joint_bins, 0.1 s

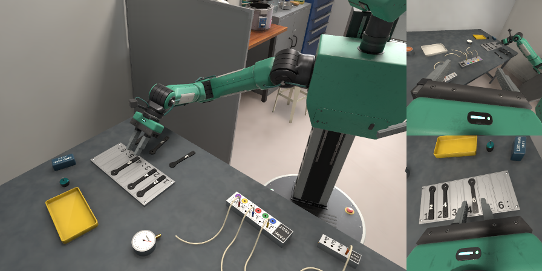R joints -24 56 45 112 -128 72 17, 472 -684 56, 65 -27 -71, -37 -93 0, 32. L joints 48 37 -25 140 -107 66 18, 450 56 261, 41 -87 -29, -90 -44 5, 110. Torso joints 532. Base. Camera 1104 -200 721, -74 -27 -62, -34 94 0

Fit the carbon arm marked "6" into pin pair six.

128 127 126 127 126 125 128 74 128 128 128 128 128 128 128 255 128 128 128 128
